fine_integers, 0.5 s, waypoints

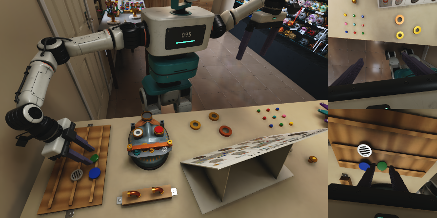R 412 -521 45, 8 36 -93, -97 22 1, 46. L 330 241 314, 0 0 -100, 0 -100 0, 128. Base. Camera 791 -383 610, -65 29 -70, 38 93 4
41168,-52130,4528,-17600,22149,3456,4574,32996,24052,31356,31406,16,5,12800,0,0,0

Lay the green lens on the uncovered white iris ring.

41346,-51447,2874,-17552,22260,3270,4574,33000,24051,31353,31407,15,2,12800,-13,-10,-1
